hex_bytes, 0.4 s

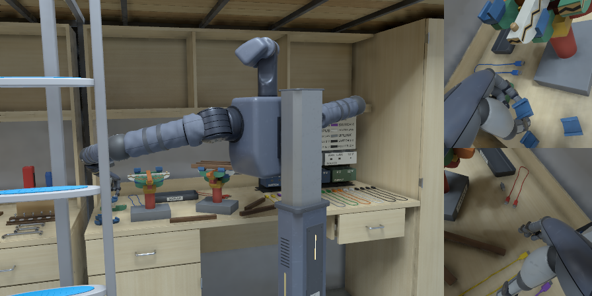R 236 321 1767, -6 96 -27, -77 12 63, 96, tips 15 -12 123, 21 106 124, 4 106 125, -13 107 122, -28 104 102. L -484 383 1543, 0 100 0, -47 0 -88, 15, tips 15 -24 124, 15 -66 126, 6 -43 69, -10 -41 62, -22 -40 55. Base. Camera 478, 0 11 99, 100 2 0

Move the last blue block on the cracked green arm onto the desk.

80080080080080080000080080080080080080080080080080080080080080080080B8049CF800800800FF4800800800800800800800800800800800800800800800800800800
